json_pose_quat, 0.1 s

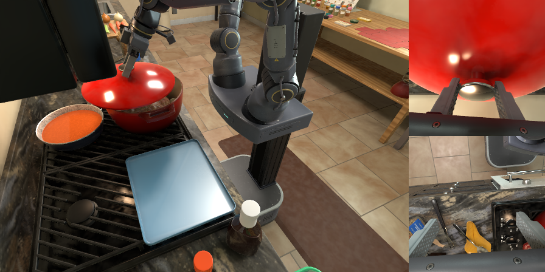R 266 -346 302, 0 0 -100, 0 100 0, 110. L 532 27 238, 52 -9 -85, 17 99 0, 48. Base. Camera 575 742 575, -29 -67 -68, -92 40 0
{"right": {"position": [0.266, -0.346, 0.302], "rotation": [0.001, 0.000, -1.000, 0.001], "gripper": 0.110}, "left": {"position": [0.532, 0.027, 0.238], "rotation": [0.273, 0.082, 0.958, -0.021], "gripper": 0.048}, "base": [0.000, 0.000, 0.000]}

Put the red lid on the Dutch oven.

{"right": {"position": [0.266, -0.345, 0.302], "rotation": [0.001, 0.000, -1.000, 0.002]}, "left": {"position": [0.504, -0.007, 0.234], "rotation": [0.275, 0.085, 0.957, -0.024], "gripper": 0.038}}
